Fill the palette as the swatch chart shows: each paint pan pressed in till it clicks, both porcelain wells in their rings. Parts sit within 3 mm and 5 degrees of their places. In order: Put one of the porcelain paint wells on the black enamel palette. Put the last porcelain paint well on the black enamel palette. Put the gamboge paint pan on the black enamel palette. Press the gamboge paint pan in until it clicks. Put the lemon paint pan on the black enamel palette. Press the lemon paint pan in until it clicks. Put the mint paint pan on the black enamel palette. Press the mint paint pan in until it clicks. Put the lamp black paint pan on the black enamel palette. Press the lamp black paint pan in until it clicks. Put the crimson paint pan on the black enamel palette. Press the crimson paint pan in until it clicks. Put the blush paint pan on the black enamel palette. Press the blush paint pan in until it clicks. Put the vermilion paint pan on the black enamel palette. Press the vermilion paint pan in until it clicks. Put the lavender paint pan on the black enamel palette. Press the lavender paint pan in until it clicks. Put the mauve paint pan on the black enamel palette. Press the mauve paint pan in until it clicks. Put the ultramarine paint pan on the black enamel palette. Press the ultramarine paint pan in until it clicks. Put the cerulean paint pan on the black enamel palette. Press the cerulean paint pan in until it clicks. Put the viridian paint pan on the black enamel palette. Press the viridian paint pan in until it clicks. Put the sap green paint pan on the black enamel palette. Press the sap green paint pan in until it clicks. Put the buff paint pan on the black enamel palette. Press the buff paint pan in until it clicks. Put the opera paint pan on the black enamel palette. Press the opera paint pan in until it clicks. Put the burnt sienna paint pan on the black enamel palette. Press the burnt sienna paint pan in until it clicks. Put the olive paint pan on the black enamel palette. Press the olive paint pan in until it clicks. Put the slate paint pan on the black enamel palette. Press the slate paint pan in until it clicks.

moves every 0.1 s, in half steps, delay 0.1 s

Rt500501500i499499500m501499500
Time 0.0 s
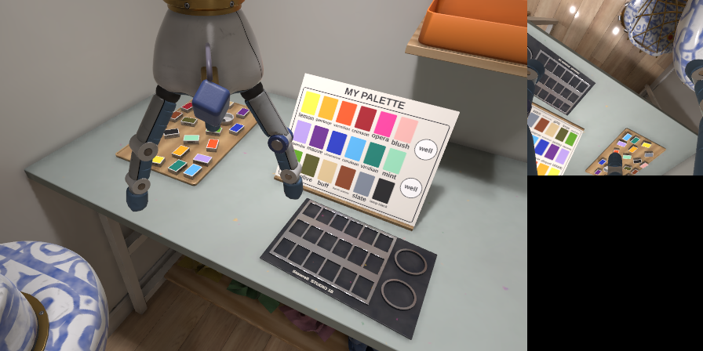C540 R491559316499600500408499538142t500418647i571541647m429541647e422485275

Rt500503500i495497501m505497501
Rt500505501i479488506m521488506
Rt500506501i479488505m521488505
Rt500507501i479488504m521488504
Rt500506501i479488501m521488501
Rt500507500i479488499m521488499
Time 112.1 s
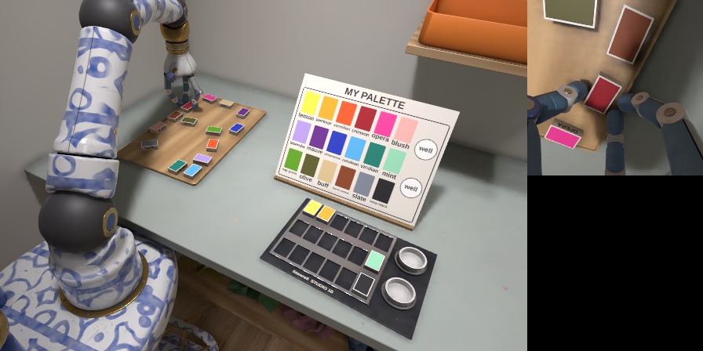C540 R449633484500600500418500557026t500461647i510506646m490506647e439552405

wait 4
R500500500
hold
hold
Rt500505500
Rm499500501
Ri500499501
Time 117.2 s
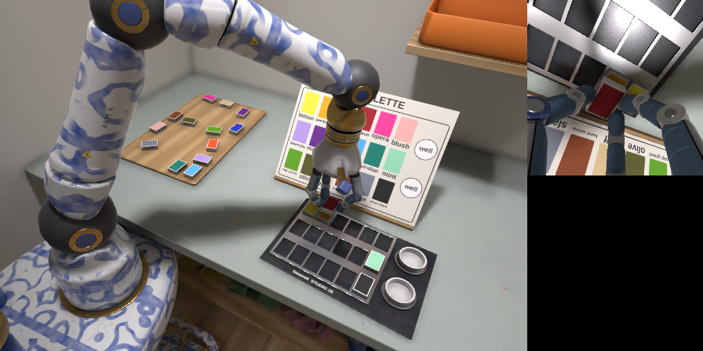C540 R540626373497600503416496554022t500469647i510508647m489508647e466535361

R541514475
R520508487501500498500
hold
R500500500
hold
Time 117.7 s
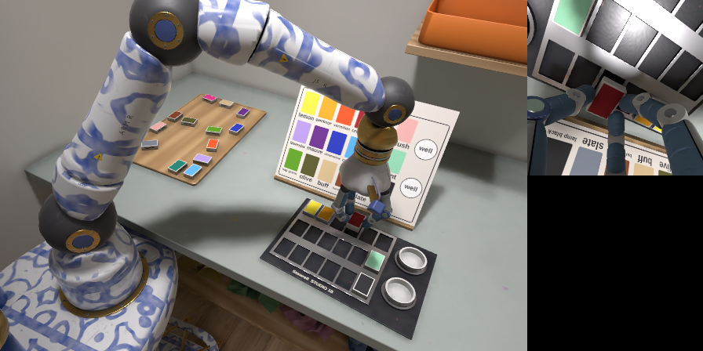C540 R550628366498600503416496554022t500469647i510508647m489508647e474539362

hold
R499506502497500497500
R499512502493500496500
R499516502495500496500
R499516502
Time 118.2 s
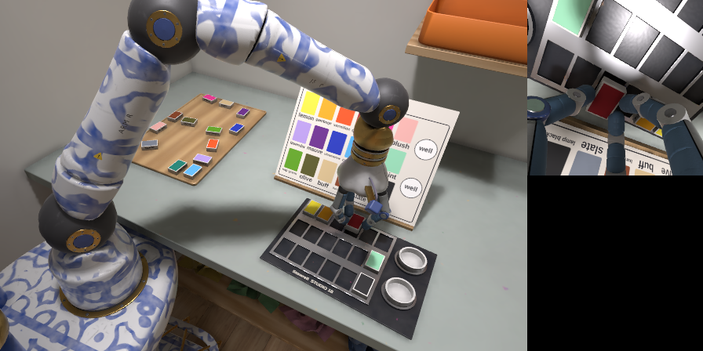C540 R550631367500600500416500554022t500469647i510508647m489508647e474539363

R500512500
R500508500
hold
hold
hold
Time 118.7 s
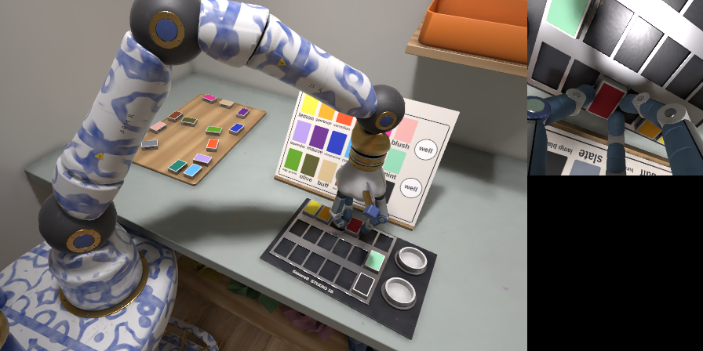C540 R550633367500600500416500554022t500469647i510508647m489508647e474540363

hold
hold
R499500502
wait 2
Rt500496500i502501500m500501500
Rm500501500
Rm500499500
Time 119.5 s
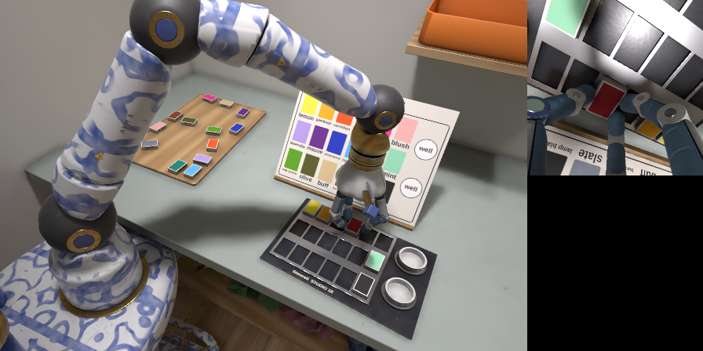C540 R550633367500600500416500554023t500468647i510508647m489508647e474540363

Rt500497500m500499500
Rt500497500i501500500m499499500
Ri501499500m498500500
hold
hold
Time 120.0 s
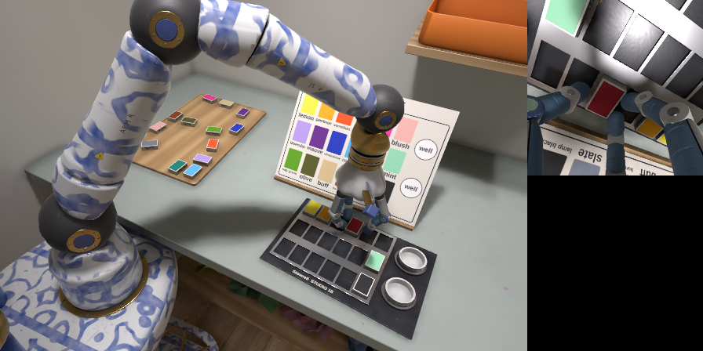C540 R550633367500600500416500554028t500463647i512508647m488508647e474540363

hold
R500498500
R499496502
R498494501
R498486501
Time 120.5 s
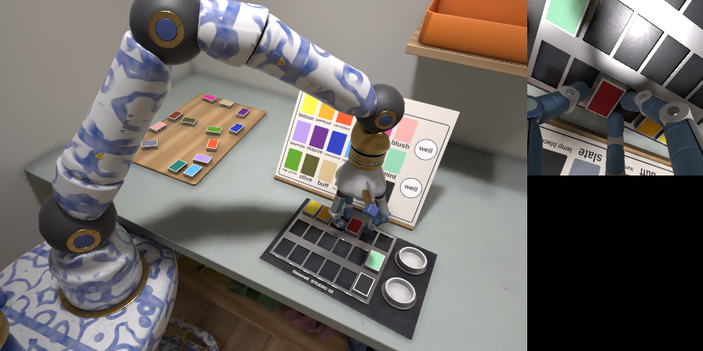C540 R550632367500600500416500554029t500463647i513508647m487508647e474539363

R495480503
R488478507504500507500
R480484511509502513500
R480492511510502516500
R482500511510500516500
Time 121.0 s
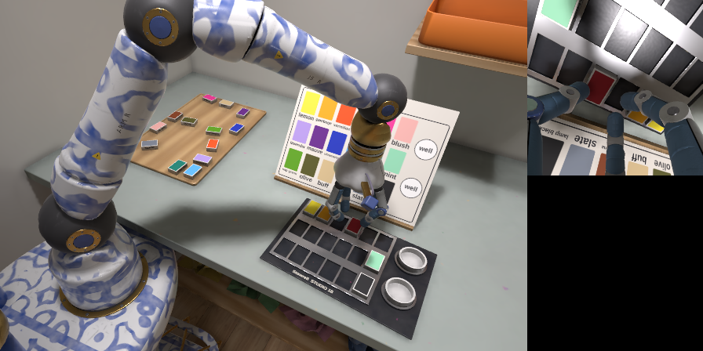C540 R546628369495600504417494555029t500462647i513508647m487508647e473539362

R489510507507500511500
R495516503503500505500
R498518499
R500522500t500499500
Rt500498500
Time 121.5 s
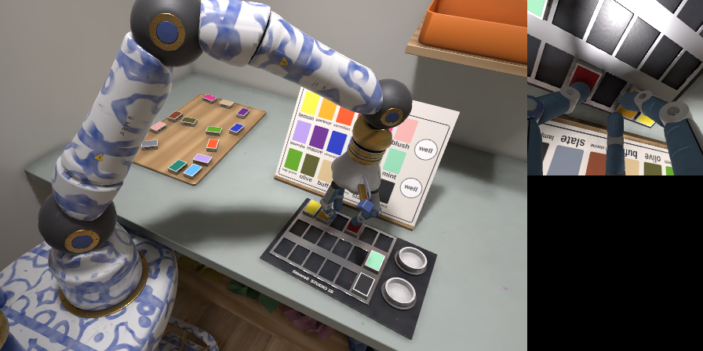C540 R545629370490599507417487554029t500464647i513508647m487508647e475540362

R498518501t500496500
Rt500493502
Rt500492503
R498512501t500494503
R498496501t500496502
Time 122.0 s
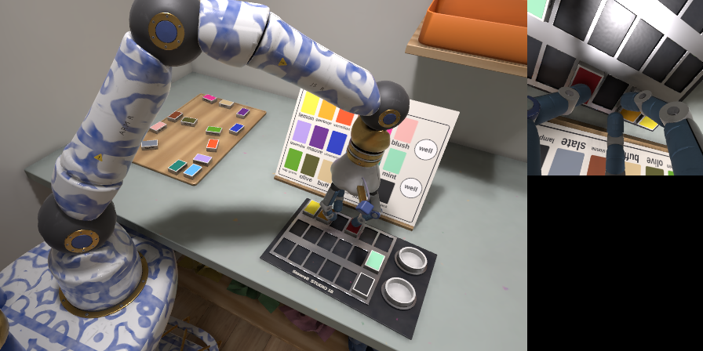C540 R545630370491599506417489555028t500464645i513508647m487508647e474539362

R495482503
R484476512
R468478524
R446488540500500500500
R430492554499500498500
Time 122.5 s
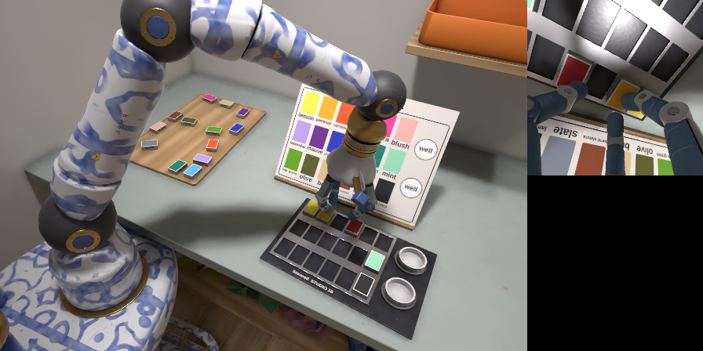C540 R541626373489599507417487554030t500461647i513508647m487508647e471538362

R416494565499500498500
R408496571
R405498572498500499500
R406500570499500498500
R406500570
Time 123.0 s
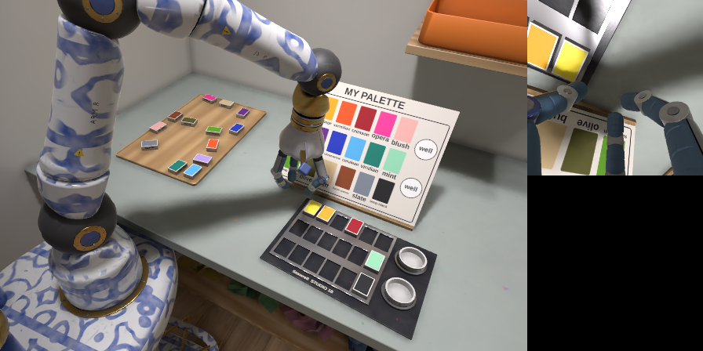C540 R519625389492599506417490555030t500461647i513508647m487508647e454530360

R405500572500500500500
R408500571498500499500
R408500571
R405500572498500499500
R405500572
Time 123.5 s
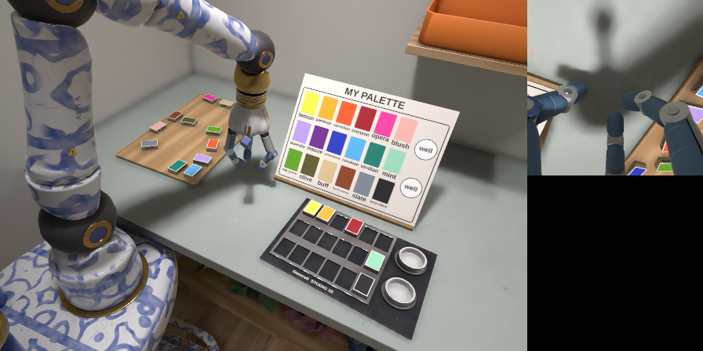C540 R492625409494600504417493555030t500461647i513508647m487508647e442527357

R405500572501500498500
R408500571501500498500
R405500572
R406500570500500500500
R406500570498500499500
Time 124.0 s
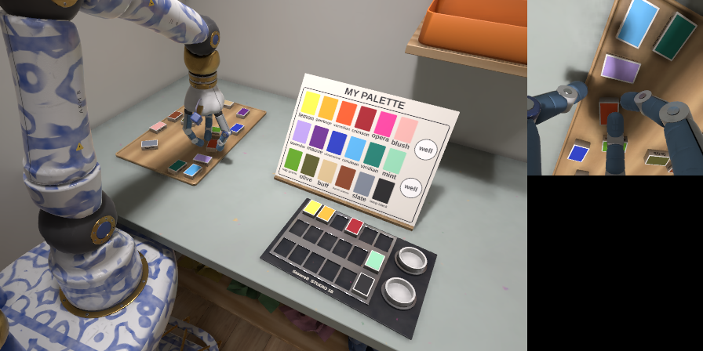C540 R467626428497600502417496555030t500461647i513508647m487508647e438528361

R408498571
R408502571500500500500
R409502569501500498500
R414506564
R425510557501500498500
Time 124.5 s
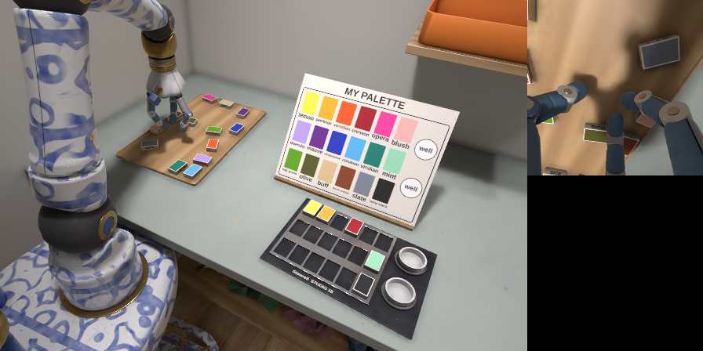C540 R443626447499600500417499555031t500461647i513508647m487508647e436531373

R446514542
R462516528500500500500
R481510513
hold
hold
